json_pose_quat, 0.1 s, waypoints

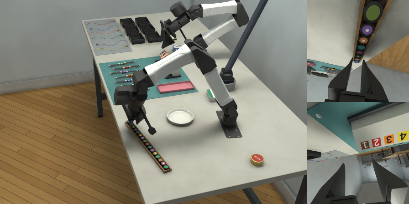R 285 -303 106, 81 3 -59, -4 100 -1, 75. L 478 316 37, 20 -51 -84, 93 37 -1, 27. Camera 531 1583 1011, -9 -82 -56, -100 10 1
{"right": {"position": [0.285, -0.303, 0.106], "rotation": [0.451, -0.023, 0.892, 0.004], "gripper": 0.075}, "left": {"position": [0.478, 0.316, 0.037], "rotation": [0.232, 0.537, 0.795, -0.161], "gripper": 0.027}}

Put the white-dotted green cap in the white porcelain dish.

{"left": {"position": [0.478, 0.316, 0.030], "rotation": [0.228, 0.542, 0.792, -0.165]}}
